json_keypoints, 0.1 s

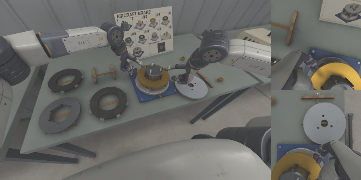R 425 -310 116, 59 50 -64, -26 -63 -73, 53, tips 15 4 125, 22 78 126, 7 67 122, -10 40 66, -22 39 60. L 535 -165 104, -35 -71 -61, -53 -39 75, 54, tips 15 -4 124, 21 -72 125, 7 -74 124, -10 -40 66, -21 -39 60. Base. Head -17 53. Camera 120 -23 480, 58 -18 -80, -30 -95 0
{"right": {"points": [354.9, -369.9, 192.3, 434.7, -287.1, 142.2, 416.0, -333.5, 89.0], "thumb": [15.3, 4.3, 124.6], "index": [21.7, 77.9, 125.7], "middle": [6.8, 66.9, 122.3], "ring": [-9.9, 40.5, 66.0], "little": [-21.6, 39.3, 59.7]}, "left": {"points": [577.3, -80.0, 177.7, 515.4, -179.1, 131.8, 554.4, -150.6, 76.4], "thumb": [15.2, -4.5, 124.4], "index": [21.3, -72.4, 125.4], "middle": [7.1, -73.5, 124.3], "ring": [-10.1, -39.9, 66.3], "little": [-21.4, -39.2, 59.6]}, "base": [0.0, 0.0, 0.000], "head": [-0.303, 0.920]}

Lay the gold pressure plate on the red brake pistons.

{"right": {"points": [364.6, -348.1, 231.1, 444.3, -259.5, 186.0, 422.9, -313.5, 123.2], "thumb": [15.3, 4.4, 123.8], "index": [23.7, 88.9, 125.7], "middle": [6.8, 85.9, 125.3], "ring": [-10.0, 40.5, 66.1], "little": [-21.4, 39.3, 59.8]}, "left": {"points": [591.2, -43.1, 183.3, 527.9, -144.7, 141.3, 571.1, -112.4, 79.0], "thumb": [15.1, -4.4, 124.3], "index": [23.3, -84.4, 125.4], "middle": [6.1, -86.5, 125.3], "ring": [-10.2, -39.9, 66.4], "little": [-20.7, -38.7, 59.7]}, "base": [0.0, 0.1, 0.000]}
